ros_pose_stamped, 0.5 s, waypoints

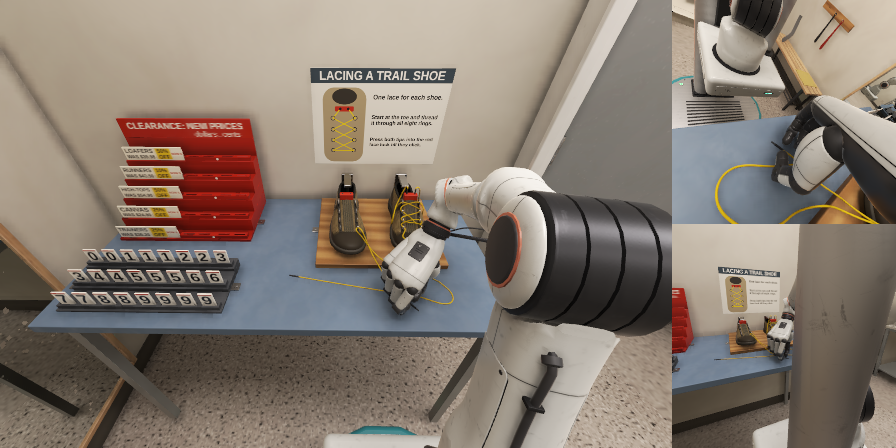R 434 -20 -2, -1 1 -100, -70 72 1, 3, tips 25 48 155, 25 85 157, 9 62 105, -14 57 94, -30 56 85. Base. Camera 27 157 587, 78 1 -63, 2 -100 0
pose: {position: {x: 0.4336, y: -0.0205, z: -0.0018}, orientation: {x: 0.376, y: -0.926, z: -0.007, w: 0.000}}
gripper: {position: 0.0035}
thumb: {thumb_x: 0.0248, thumb_y: 0.0485, thumb_z: 0.1550}
index: {index_x: 0.0252, index_y: 0.0849, index_z: 0.1566}
middle: {middle_x: 0.0092, middle_y: 0.0615, middle_z: 0.1053}
ring: {ring_x: -0.0139, ring_y: 0.0569, ring_z: 0.0935}
little: {little_x: -0.0301, little_y: 0.0557, little_z: 0.0846}
base: {forward: 0.0000, left: 0.0000, turn_left: 0.000}

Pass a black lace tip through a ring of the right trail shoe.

pose: {position: {x: 0.4336, y: -0.0202, z: -0.0043}, orientation: {x: 0.377, y: -0.926, z: -0.006, w: -0.001}}
gripper: {position: 0.0000}
thumb: {thumb_x: 0.0248, thumb_y: 0.0556, thumb_z: 0.1550}
index: {index_x: 0.0265, index_y: 0.0764, index_z: 0.1566}
middle: {middle_x: 0.0091, middle_y: 0.0617, middle_z: 0.1056}
ring: {ring_x: -0.0140, ring_y: 0.0569, ring_z: 0.0936}
little: {little_x: -0.0304, little_y: 0.0559, little_z: 0.0848}
